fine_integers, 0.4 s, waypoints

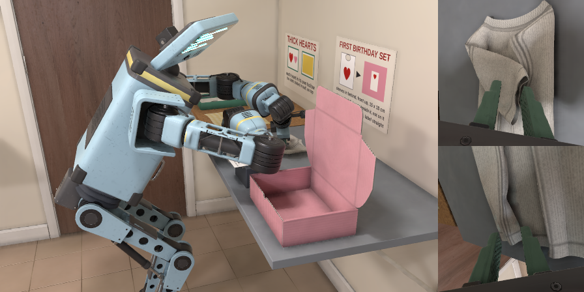R 358 21 36, 2 64 -77, 0 -77 -64, 26. L 574 -32 53, 27 53 -81, -22 -78 -58, 26. Base. Camera -31 -1507 672, 21 90 -37, 97 -24 -4
35828,2062,3599,-24505,63,-263,2596,57353,-3164,5340,-24986,3908,-2575,2575,0,0,0

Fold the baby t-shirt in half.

35905,-689,5609,-26517,103,-489,2596,57186,-3564,7041,-26731,3168,-2902,2614,-12,9,1
